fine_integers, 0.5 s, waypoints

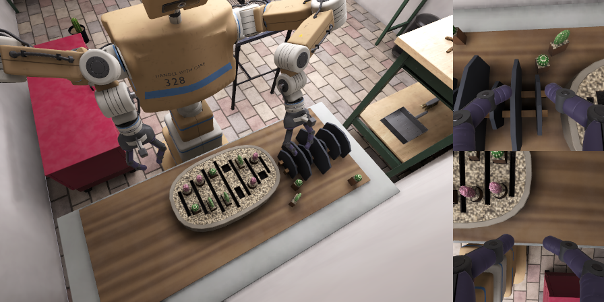R 367 -249 223, 25 0 -97, 0 -100 0, 31, tips 0 -24 146, 0 24 147. L 515 221 167, 60 2 -80, 1 -100 -1, 35, tips 0 26 146, 0 -26 146. Base. Camera 725 -198 872, -40 23 -89, 46 89 3
36672,-24869,22260,-31164,-33,-3877,3081,0,-2386,14625,0,2356,14697,51474,22113,16724,-29636,-72,-9891,3513,0,2602,14619,0,-2570,14648,0,0,0

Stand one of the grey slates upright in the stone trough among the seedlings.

36660,-24731,22296,-31189,-34,-3879,3100,0,-2343,14632,0,2365,14692,50652,40791,13669,-29747,-181,-9064,3523,0,2610,14617,0,-2584,14644,4,-4,0
